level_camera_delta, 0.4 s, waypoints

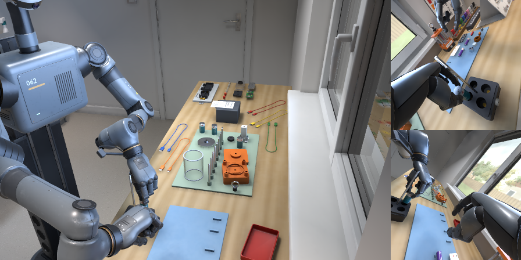R -135 620 586, 31 87 39, 55 -50 67, 18, tips 17 23 123, 26 70 125, 6 44 75, -13 40 67. L -186 701 806, 2 100 -3, -64 3 77, 9, tips 17 -29 123, 25 -65 125, 6 -45 64, -14 -43 56. Base. Camera 797, -2 49 87, 100 3 0

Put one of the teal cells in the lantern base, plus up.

R500499501500500500499t500500500i500500500m500500501r500500500 L497501496499500501491t503489497i499511497m500500500r500500499 B500500500
